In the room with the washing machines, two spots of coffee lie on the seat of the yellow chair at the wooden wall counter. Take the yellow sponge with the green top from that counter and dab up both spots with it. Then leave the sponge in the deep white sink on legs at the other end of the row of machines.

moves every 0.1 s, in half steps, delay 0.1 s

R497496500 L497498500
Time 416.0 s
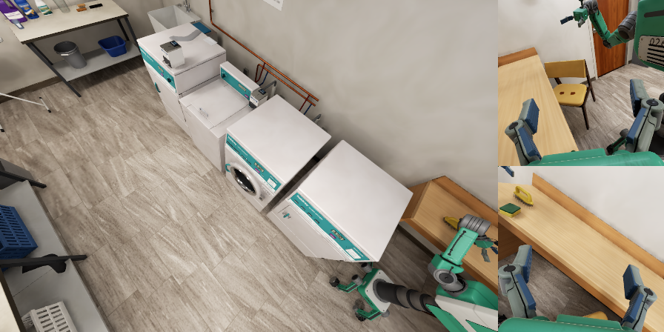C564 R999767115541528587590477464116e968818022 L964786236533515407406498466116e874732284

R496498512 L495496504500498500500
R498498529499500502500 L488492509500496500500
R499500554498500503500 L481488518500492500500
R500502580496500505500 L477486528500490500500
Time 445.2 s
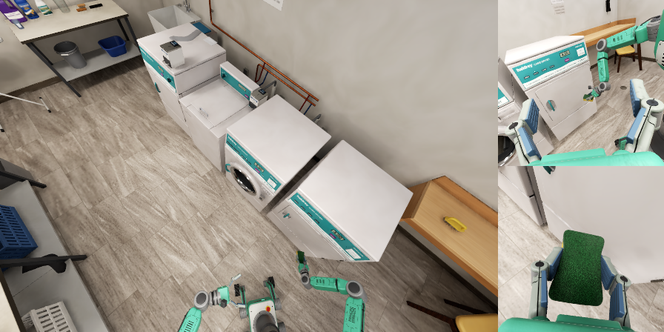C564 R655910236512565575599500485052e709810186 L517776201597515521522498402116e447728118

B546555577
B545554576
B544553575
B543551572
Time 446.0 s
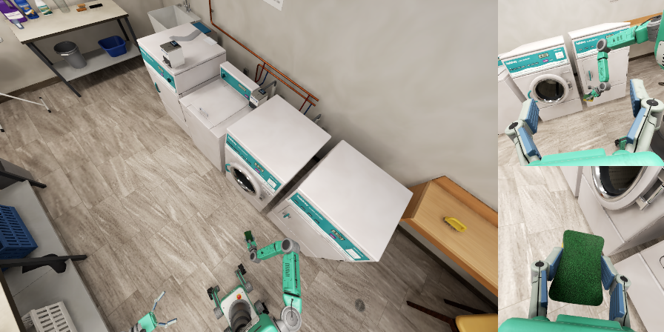C564 R539910274480565574596500527052e607810251 L428776184579515559560498420116e399728080

B527530544
B523525537
B517519529
B512514520
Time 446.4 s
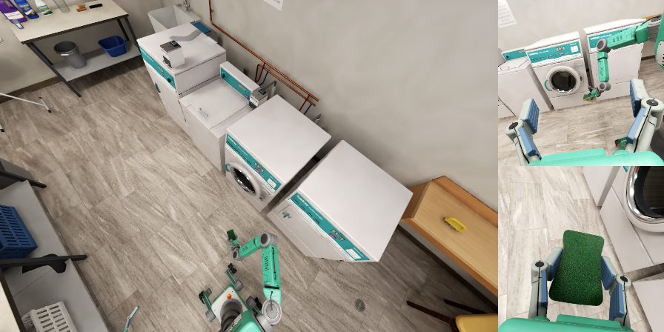C564 R503910275471565570592499539052e571810262 L404776172571514569570498428116e388728064

B507508511
hold
hold
hold
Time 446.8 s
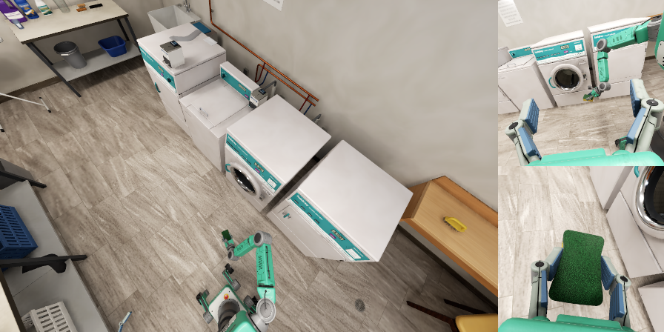C564 R495910275469565570591500541052e560810264 L399776169569515571572498430116e385728059

hold
hold
hold
hold
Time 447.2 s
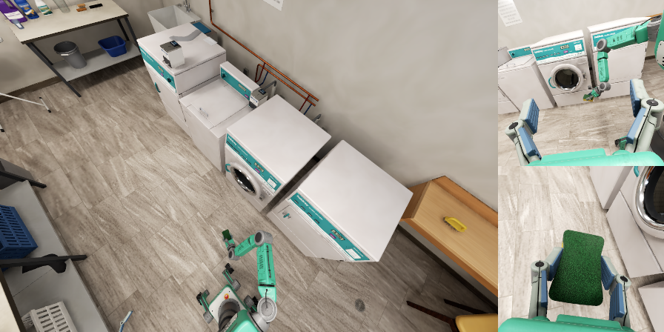C564 R495910275468565569591500541052e560810264 L400776170569515571572498430116e385728059

hold
hold
hold
B501500500
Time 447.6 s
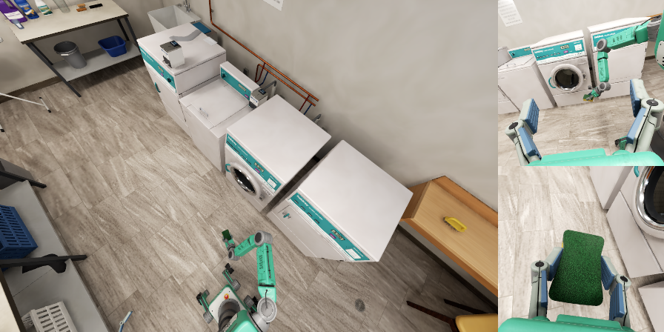C564 R495910275468565570591500541052e560810264 L399776169569515571572498430116e385728059

B504500500
B508500500
B512500500
B515500500
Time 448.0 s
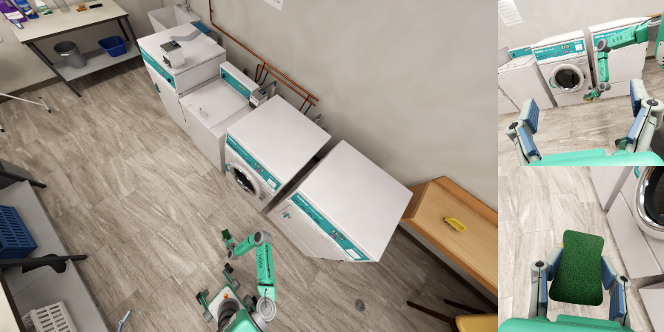C564 R494910276468564570591500541052e559810265 L398776171569515571572499430116e384728060

B519499500
B522499500
B526499499
B529500499
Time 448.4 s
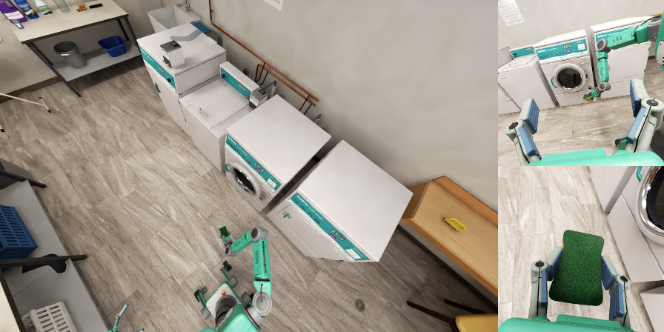C564 R488910283468565570591500541052e554810271 L392776177569515571572498430116e379728066

B532500500
B535500500
B539499500
B542499499
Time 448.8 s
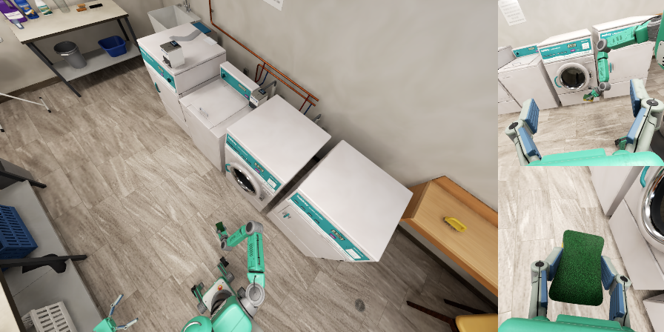C564 R478910293468564570591500541052e544810281 L382776188569515571572498430116e369728076

B545499499
B547499499
B550499500
B553499500
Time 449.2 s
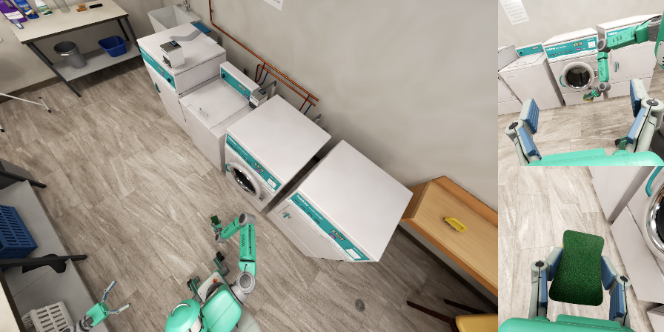C564 R465910308469565570591500541052e532810295 L369776203569515571571498430116e356728090

B556499500
B558499499
B561499499
B563499499
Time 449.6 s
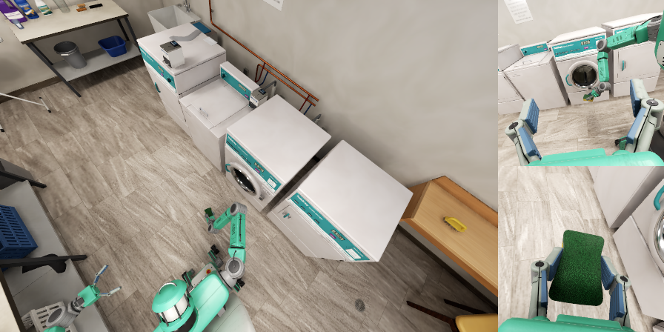C564 R449910326469565570591500541052e516810312 L353776221569515570571498430116e340728108

B565499499
B566499499
B568499500
B570498500
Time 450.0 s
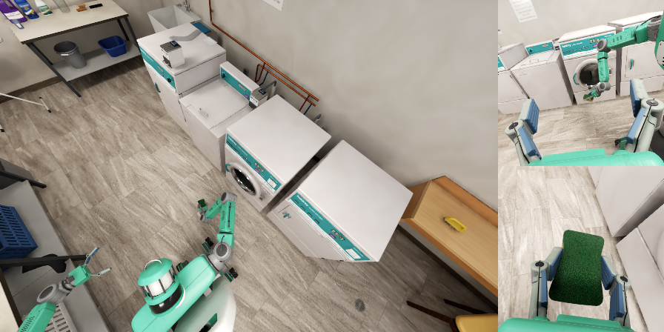C564 R430910346469565570591500541052e497810332 L334776242570515570571498430116e321728129

B572498499
B573498499
B574499499
B574499499
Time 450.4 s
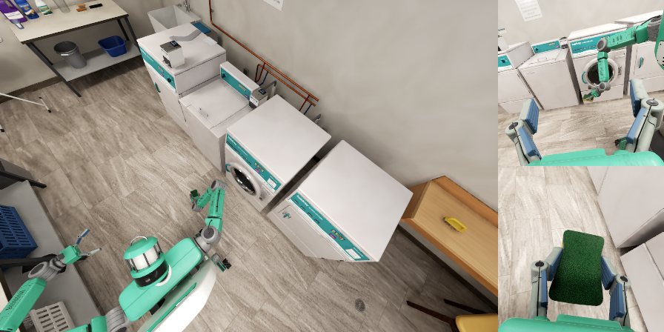C564 R410910370469565570591500541052e477810355 L313776265570515570571498430116e300728152

B575499499
B576498499
B577498499
B577499499
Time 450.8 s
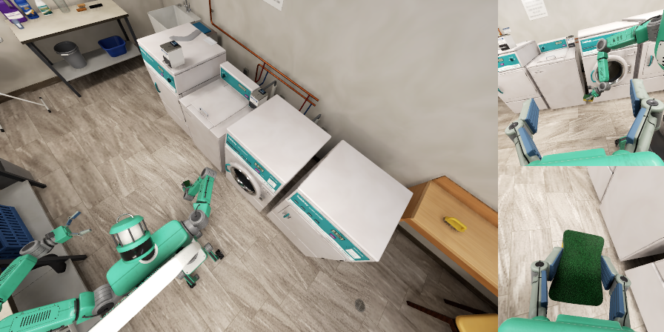C564 R388910394469565570592500540052e455810379 L291776289570515570571498429116e278728176

B578499499
B578499499
B577499500
B576499499
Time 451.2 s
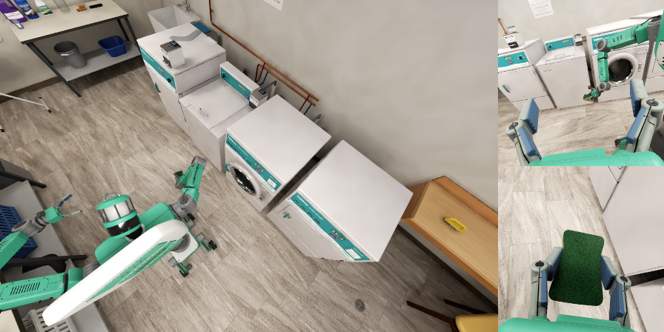C564 R366910418469565570592500540052e433810404 L268776314570515570571498429116e255728201

B576498499
B576498499
B574498499
B573499499
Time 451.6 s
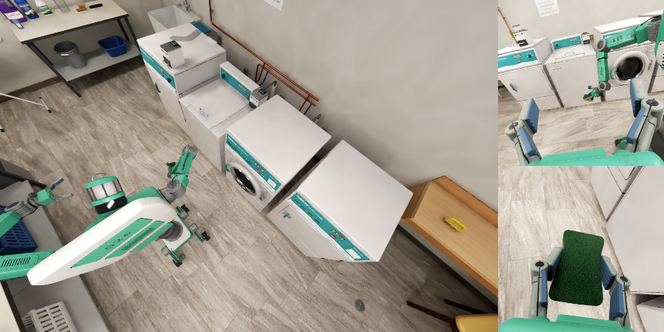C564 R344910443470565570592500540052e411810428 L246776339570515570570498429116e233728226

B573499500
B572499500
B569499499
B567499499
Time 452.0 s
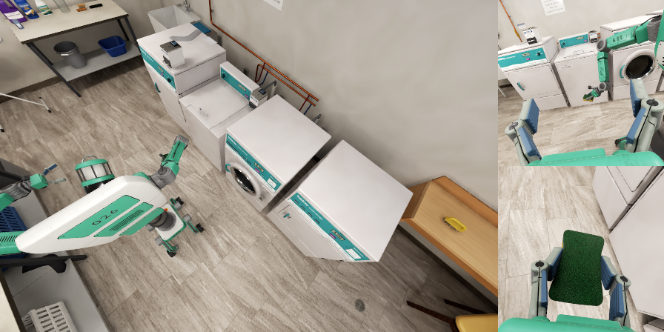C564 R323910466470565570592500540052e391810451 L225776363570515569570498429116e212728249

B566498499
B564498499
B562499499
B560499499
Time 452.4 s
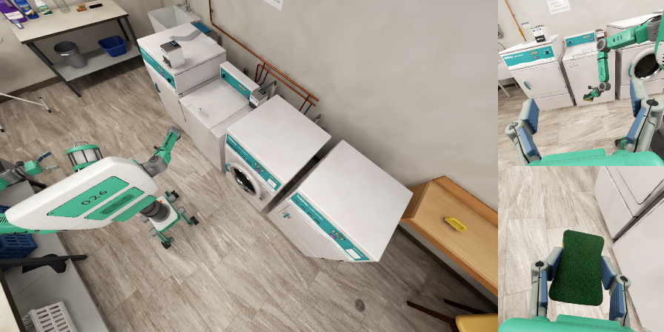C564 R305910487470565570592500539052e372810472 L207776384571515569570498429116e193728271

B558499500
B555499500
B552499499
B549499499
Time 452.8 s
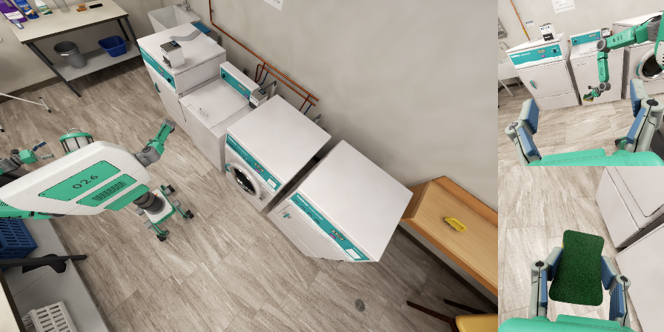C564 R289910505470565570592500539052e356810491 L191776402571515569570498429116e176728290

B547499500
B544499500
B541499499
B538500499
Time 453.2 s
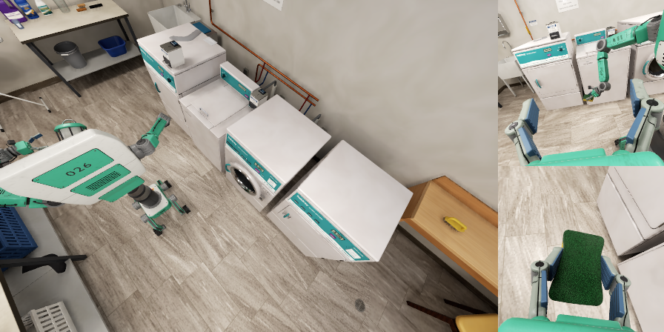C564 R276910520470565570592500539052e342810506 L178776417571515569570498429116e162728306

B535500500
B531500500
B527499500
B524499500
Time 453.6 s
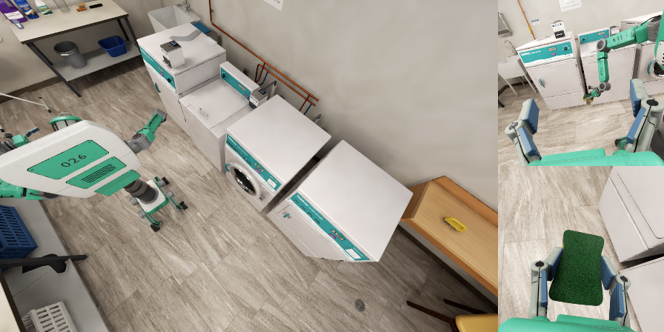C564 R267910531470565570592500539052e332810518 L168776428571515569570498428116e152728317

B521499500
B518500499
B514500499
B511500500
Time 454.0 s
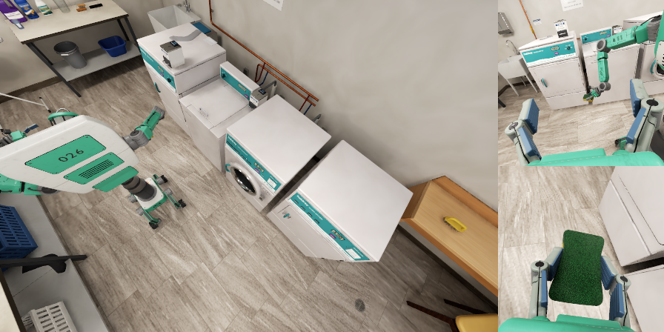C564 R261910538470565570592500539052e326810525 L162776435571515569570498428116e146728324

B507500500
hold
B502500500
B506501499
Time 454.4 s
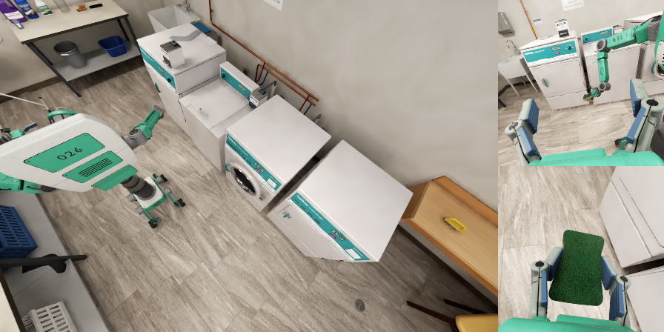C564 R260910540470565570592500539052e324810527 L161776437571515569570498428116e143728327

B512501498
B517502497
B523503495
B529504494
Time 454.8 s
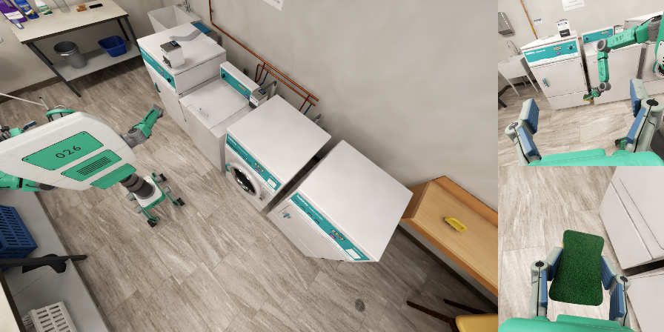C564 R256910543471565571592500538052e321810530 L157776441571515568569498428116e140728331

B534504493
B538504493
B543504492
B548505490
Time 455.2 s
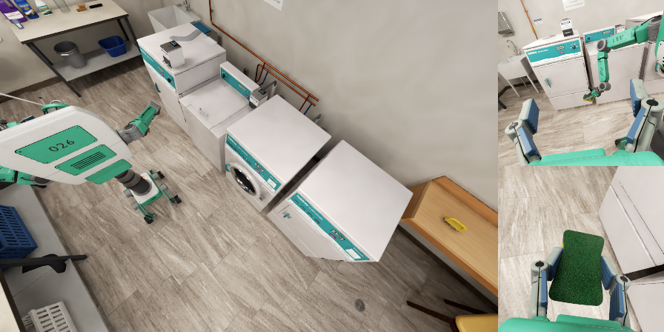C564 R248910553472565571593500536052e314810538 L147776453573515567568498427116e128728342

B552506489
B555506489
B559506488
B563507487
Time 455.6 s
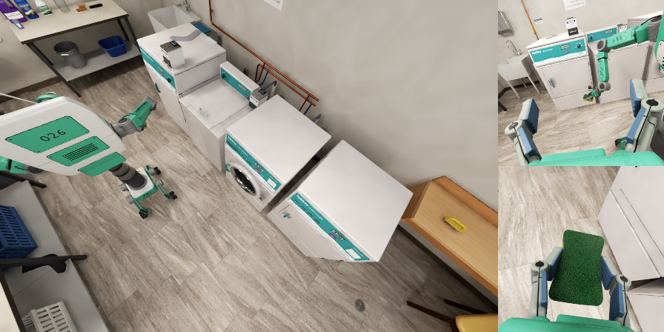C564 R237910569475565572594500533052e302810551 L132776473575515564565498424116e110728362

B566507487
B568508487
B571508486
B573508485
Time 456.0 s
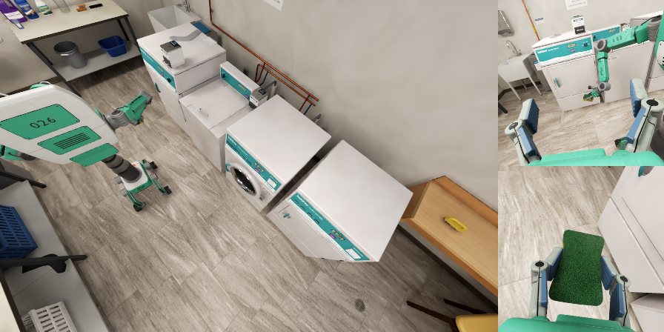C564 R222910590478565573596500529052e287810568 L114776497578515561562498422116e088728386

B573507485
B573508485
B574508485
B575508485
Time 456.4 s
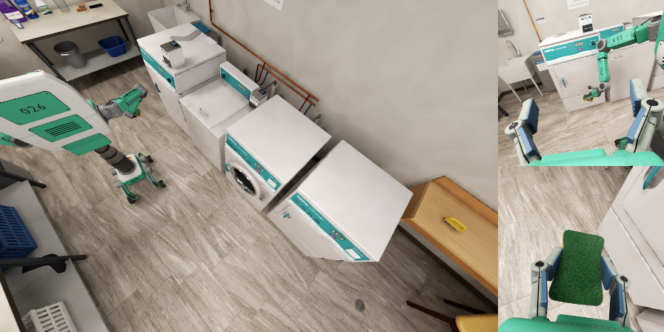C564 R208910613481565574597500525052e272810589 L095776526580515558559498419116e065728416

B575508485
B574508486
B572507486
B570507486
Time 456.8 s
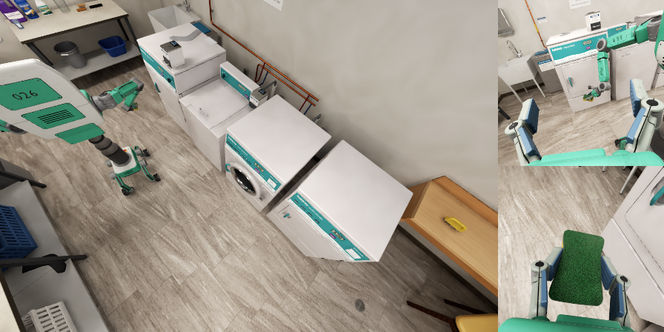C564 R194910637484565575598500521052e257810610 L077776555583515554555498417116e042728446

B568507486
B566507487
B563507487
B559507488
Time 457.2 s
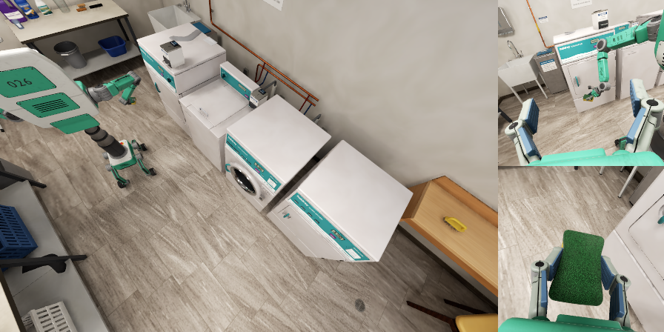C564 R182910660487565575599500517052e244810630 L062776582585515551552498414116e023728476

B556507489
B553506490
B548505490
B543504491
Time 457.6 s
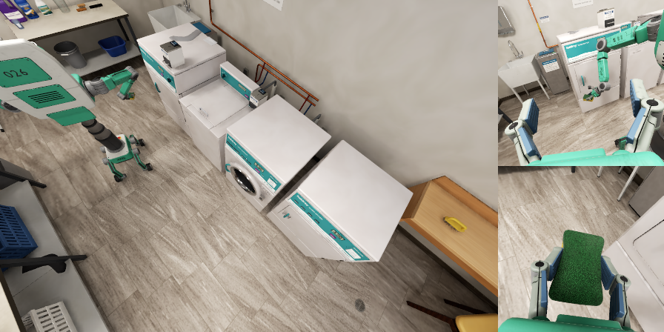C564 R173910678490565576599500514052e233810647 L051776605587515548549498413116e007728501

B539504492
B534504493
B529504494
B524503495
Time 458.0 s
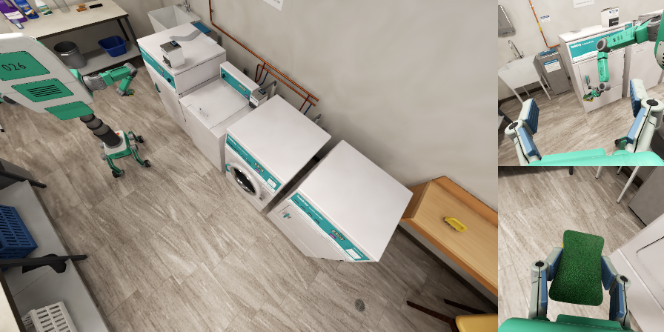C564 R168910691492565576599500511052e227810660 L044776621588515546547498412116e000728518

B518502497
B512501498
B507501499
hold
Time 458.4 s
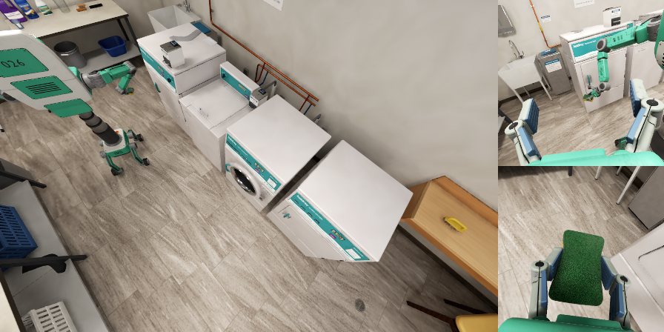C564 R166910697492565576599500510052e224810666 L041776627588515545546498411116e000728527

hold
hold
R495478496500498500500
R488458496500494500500
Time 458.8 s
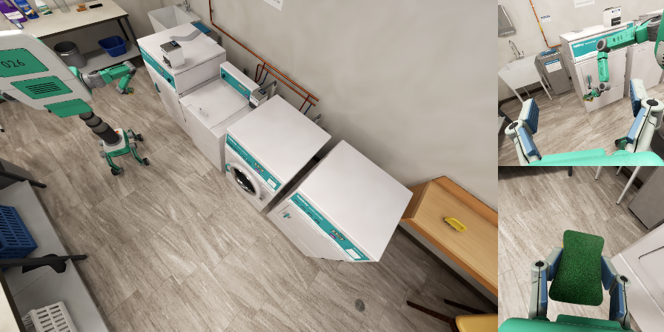C564 R165910697492565576599500510052e223810666 L041776627588515545546498411116e000728527

R482432494500492500500
R479414492500490500500
R474400491500486500500
R472396491498486499500
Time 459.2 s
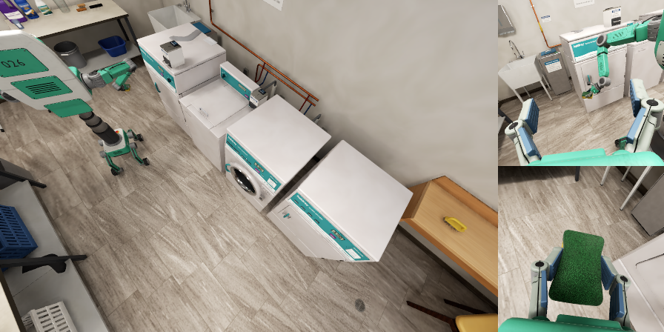C564 R161895696487565575598500517052e227802667 L041776628588515545546498411116e000728528

R470394490498486499500
R470394490500486500500
R472394491500486500500
R472394491500486500500
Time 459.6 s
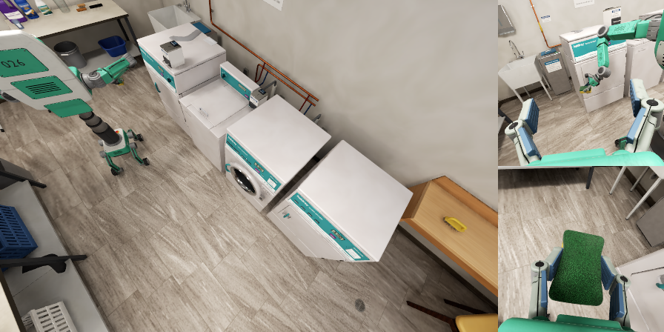C564 R155872694479566573596500528052e233789665 L041776628588515545546498411116e000728528

R470394490500486500500
R470394490500486500500
R470396490498486499500
R473396490498486499500
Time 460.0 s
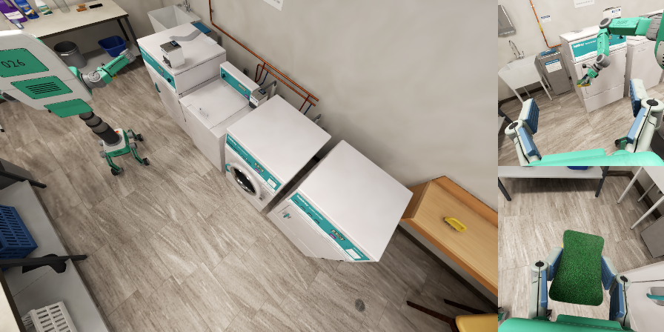C564 R148850692472566570593500538052e238777663 L041776628588515545546498411116e000728528

R473400490500488500500
R474408491499488502500
R480428493500490500500
R488452496500494500500
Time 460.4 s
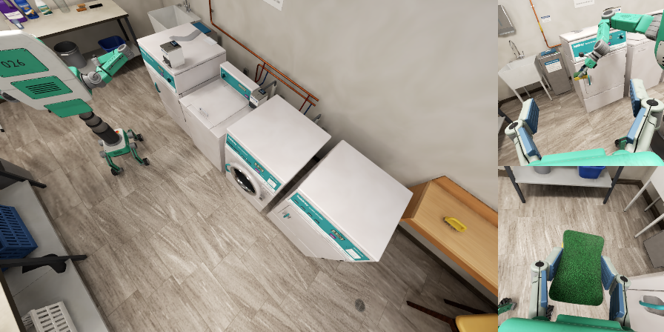C564 R142830690465567566589500546052e241765659 L041776628588515545546498411116e000728528

R495476496
R498490499
hold
hold
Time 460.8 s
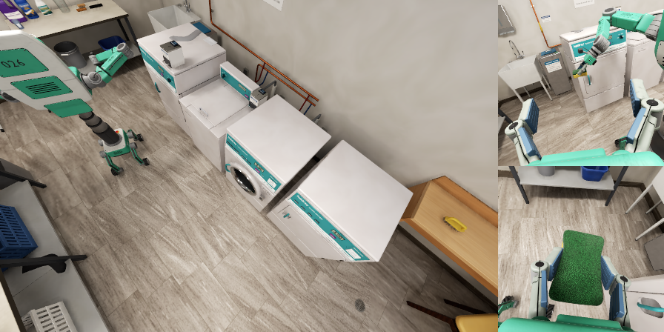C564 R141826690464567565588500548052e241762658 L041776628588515545546498411116e000728528

hold
B502500500
B505499499
B508497499
